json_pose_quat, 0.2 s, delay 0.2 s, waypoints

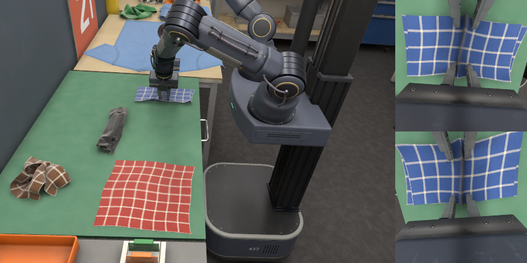R 439 -169 756, 0 24 -97, 100 0 0, 22. L 441 -75 756, 0 -24 -97, -100 0 -1, 22. Base. Camera 367 1029 1443, -6 -79 -61, -100 1 7
{"right": {"position": [0.439, -0.169, 0.756], "rotation": [0.086, -0.700, -0.704, -0.085], "gripper": 0.022}, "left": {"position": [0.441, -0.075, 0.756], "rotation": [0.082, 0.701, -0.703, 0.086], "gripper": 0.022}, "base": [0.000, 0.000, 0.000]}

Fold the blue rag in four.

{"right": {"position": [0.440, -0.169, 0.754], "rotation": [0.085, -0.702, -0.702, -0.086], "gripper": 0.012}, "left": {"position": [0.440, -0.075, 0.752], "rotation": [0.086, 0.703, -0.701, 0.086], "gripper": 0.012}, "base": [-0.001, -0.001, 0.000]}
